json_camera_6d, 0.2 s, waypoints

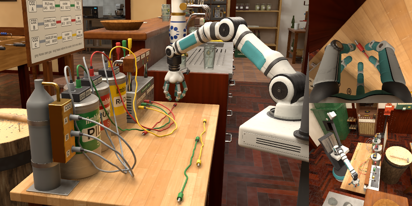R 109 -35 1943, 3 93 37, -27 37 -89, 49, tips 0 -32 146, 31 -10 147, 19 26 147, -19 26 146, -31 -10 146. Base. Camera 547, 0 -96 -27
{"arm": {"position": [0.109, -0.035, 1.943], "rotation": [0.963, 0.070, -0.259, -0.267, 0.367, -0.891], "gripper": 0.049, "thumb": [0.000, -0.032, 0.146], "index": [0.031, -0.010, 0.147], "middle": [0.019, 0.026, 0.147], "ring": [-0.019, 0.026, 0.146], "little": [-0.031, -0.010, 0.146]}, "base": [0.000, 0.000, 0.000]}

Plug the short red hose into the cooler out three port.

{"arm": {"position": [0.109, -0.032, 1.944], "rotation": [0.964, 0.071, -0.258, -0.266, 0.368, -0.891], "gripper": 0.049, "thumb": [0.000, -0.032, 0.146], "index": [0.031, -0.010, 0.147], "middle": [0.019, 0.026, 0.147], "ring": [-0.019, 0.026, 0.146], "little": [-0.031, -0.010, 0.146]}, "base": [0.000, 0.000, 0.000]}
